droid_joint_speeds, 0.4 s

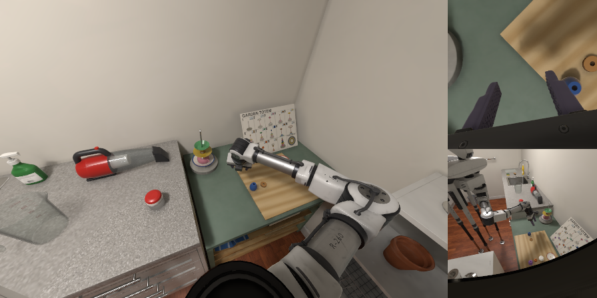R joints 50 90 -96 115 64 -74 -112, 777 63 134, 43 2 -90, 3 -100 0, 60. Torso joints 675. Base. Head 14 40. Camera 252 20 696, 74 18 -65, 23 -97 0

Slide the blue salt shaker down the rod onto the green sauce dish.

[0.43, -0.12, -0.20, 0.17, -0.24, 0.15, -0.02, 0.45, 0.001, 0.000, 0.000, 0.000, 0.00, 0.00]
